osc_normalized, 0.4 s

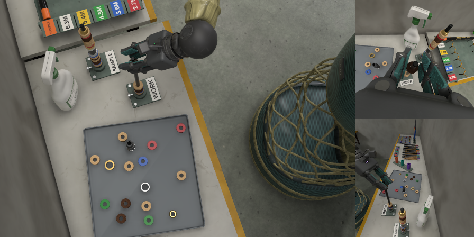R 769 39 292, 71 0 -70, 0 -100 -1, 29. Camera 642 452 1371, -1 -24 -97, -100 -8 2

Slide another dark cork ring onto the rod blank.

[0.002, 0.000, -0.484, 0.000, 0.000, 0.000, 0.98]
